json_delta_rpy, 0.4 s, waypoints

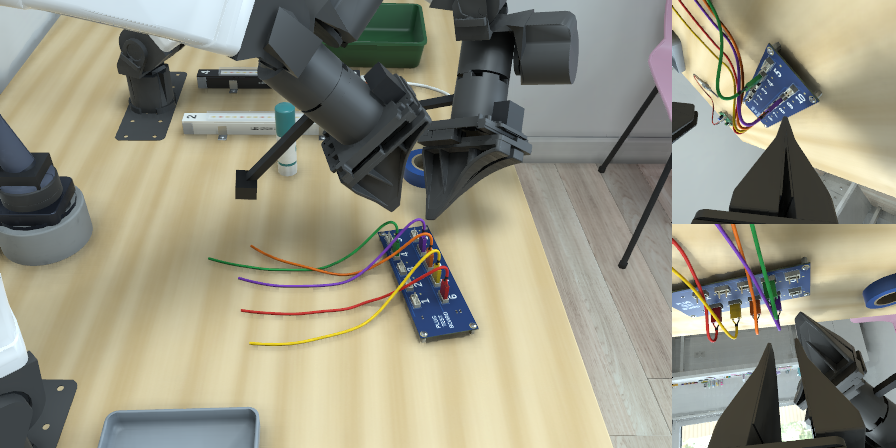R 384 -36 89, 68 14 -72, -21 98 -1, 19. L 440 -1 43, -16 -72 -67, 73 38 -58, 0. Camera 329 -578 514, 1 76 -65, 100 0 1

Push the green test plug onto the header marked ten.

{"right": {"position": {"x": -8.0, "y": 1.2, "z": -16.8}, "rotation": {"roll": 0.4, "pitch": -0.4, "yaw": 0.2}}, "left": {"position": {"x": -19.2, "y": -7.3, "z": -0.2}, "rotation": {"roll": -1.0, "pitch": -1.8, "yaw": 0.8}}}
